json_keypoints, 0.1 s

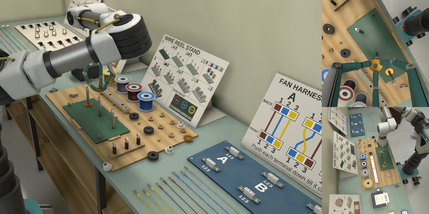R 441 -60 149, 0 -1 -100, -41 91 -1, 24, tips 0 -17 198, 17 10 199, -15 10 199. Base. Camera -112 -1110 747, 55 66 -50, 78 -62 5
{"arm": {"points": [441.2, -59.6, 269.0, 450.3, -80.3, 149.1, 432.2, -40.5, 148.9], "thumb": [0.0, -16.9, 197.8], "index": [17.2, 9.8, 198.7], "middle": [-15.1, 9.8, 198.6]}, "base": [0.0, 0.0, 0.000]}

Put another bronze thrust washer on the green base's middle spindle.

{"arm": {"points": [440.7, -52.9, 269.5, 446.8, -66.0, 149.5, 434.8, -39.7, 149.5], "thumb": [0.0, -1.5, 192.6], "index": [-4.3, -2.7, 189.7], "middle": [5.8, -3.4, 189.7]}, "base": [0.0, -0.1, 0.000]}
